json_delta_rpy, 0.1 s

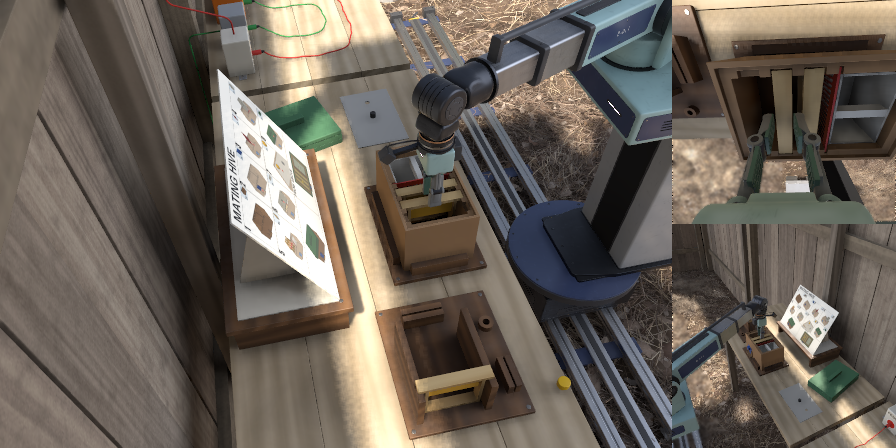R 638 311 153, 0 1 -100, 0 -100 -1, 25. Camera 919 1073 987, -7 -66 -75, -98 18 -7

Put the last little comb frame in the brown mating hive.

{"arm": {"position": {"x": 1.7, "y": 10.0, "z": 10.6}}}
